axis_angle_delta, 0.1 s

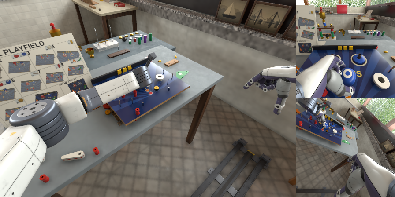R 383 -445 1007, 0 0 -100, 99 10 0, 72, tips 15 -12 123, 15 106 123, 6 43 75, -10 40 66, -21 39 59. L 720 -115 868, 38 -44 -81, -76 -65 0, 45, tips 15 -6 124, 15 -88 125, 6 -44 74, -10 -41 64, -21 -39 59. Base. Head -13 44. Camera 130 -18 1331, 70 -16 -70, -22 -98 0

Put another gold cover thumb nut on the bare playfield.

right position: 0.0 0.0 0.0; gripper: 7.2; thumb: 0.0 0.0 0.1; index: 0.0 0.0 0.0; middle: 0.0 0.0 0.0; ring: 0.0 0.0 0.0; little: 0.1 0.0 0.0
left position: -0.3 0.4 3.7; gripper: 4.5; thumb: 0.0 0.0 0.0; index: 0.0 0.0 0.0; middle: 0.0 0.0 -0.1; ring: 0.0 0.0 0.2; little: 0.0 0.0 0.1
